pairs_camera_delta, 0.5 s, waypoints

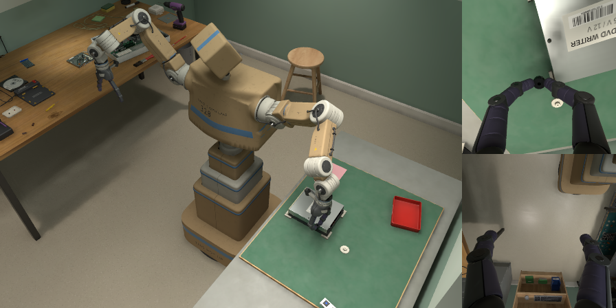R -564 -281 1890, 2 71 70, 81 40 -43, 126, tips 0 -74 146, 0 74 147. L 331 270 1545, 2 71 71, 79 -44 42, 13, tips 0 16 145, 0 -14 146. Base. Camera 1386, -2 -71 -70

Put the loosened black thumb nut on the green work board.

R: position x=+0 y=+0 z=+0 | L: position x=+15 y=+29 z=-29 rotation rx=+0.4 ry=+33.7 rz=+33.1 grip=-13 thumb thumb_x=+0 thumb_y=-9 thumb_z=-3 index index_x=+0 index_y=+14 index_z=-6 | base forward=+0 left=+0 turn_left=+0.0
